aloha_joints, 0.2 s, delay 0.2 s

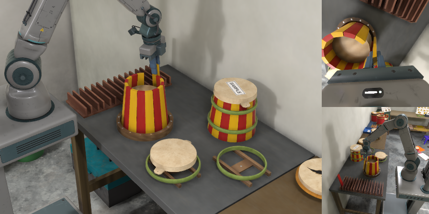R joints 27 23 16 114 -10 37 -116, 522 -118 202, 12 -2 -99, 93 35 10, 10. Torso joints 525. Camera -478 -1368 1071, 53 65 -54, 78 -63 1
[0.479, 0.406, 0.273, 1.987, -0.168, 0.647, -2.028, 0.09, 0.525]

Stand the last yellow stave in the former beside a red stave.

[0.478, 0.406, 0.267, 1.992, -0.164, 0.642, -2.034, 0.00, 0.525]
